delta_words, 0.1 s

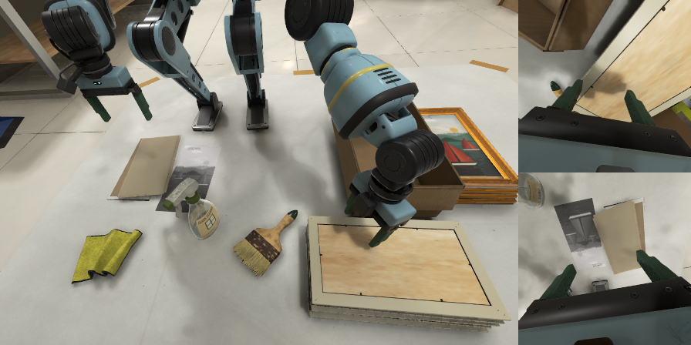R -385 341 520, 0 100 0, -100 0 6, 110. L 189 483 246, -11 99 -4, 37 0 -93, 77. Camera 604, -6 76 65, 100 8 0

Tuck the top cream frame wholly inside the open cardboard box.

R right 0 L right 19 up 1 near 13 tipnear 3 ccw 18 tipleft 5 open 33
